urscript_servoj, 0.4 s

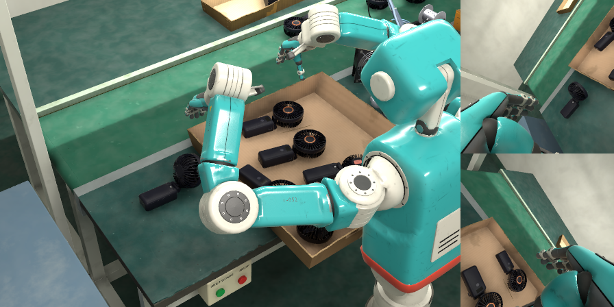R joints 108 16 -72 85 65 -98 63, 415 -5 308, 0 0 -100, 100 0 0, 63, tips 10 -7 81, 14 69 82, 3 70 83, -8 70 80, -18 68 68. L joints 112 74 -63 110 87 -98 34, 329 255 337, 0 0 -100, -100 0 0, 63, tips 10 7 81, 14 -69 82, 3 -70 83, -8 -70 80, -18 -68 68. Torso joints 314. Camera -444 731 1083, 62 -41 -67, -57 -82 -1
servoj([1.8828, 0.2731, -1.2501, 1.4805, 1.1278, -1.7102, 1.1073]) # right
rq_move(0) # right
set_thumb([0.010, -0.007, 0.081]) # right
set_index([0.014, 0.069, 0.082]) # right
set_middle([0.003, 0.070, 0.083]) # right
set_ring([-0.008, 0.070, 0.080]) # right
set_little([-0.018, 0.068, 0.068]) # right
servoj([1.9474, 1.2960, -1.0952, 1.9253, 1.5151, -1.7123, 0.6020]) # left
rq_move(0) # left
set_thumb([0.010, 0.007, 0.081]) # left
set_index([0.014, -0.069, 0.082]) # left
set_middle([0.003, -0.070, 0.083]) # left
set_ring([-0.008, -0.070, 0.080]) # left
set_little([-0.018, -0.068, 0.068]) # left
set_torso([0.314])

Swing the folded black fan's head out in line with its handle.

servoj([1.8058, 0.3347, -1.1111, 1.4238, 1.1929, -1.5805, 1.1543]) # right
rq_move(10) # right
set_thumb([0.010, -0.005, 0.082]) # right
set_index([0.014, 0.067, 0.083]) # right
set_middle([0.003, 0.067, 0.083]) # right
set_ring([-0.008, 0.067, 0.080]) # right
set_little([-0.019, 0.065, 0.069]) # right
servoj([1.7411, 1.3369, -1.2118, 2.2360, 1.0528, -1.5228, 1.1954]) # left
rq_move(10) # left
set_thumb([0.010, 0.005, 0.082]) # left
set_index([0.014, -0.067, 0.083]) # left
set_middle([0.003, -0.067, 0.083]) # left
set_ring([-0.008, -0.067, 0.080]) # left
set_little([-0.018, -0.065, 0.069]) # left
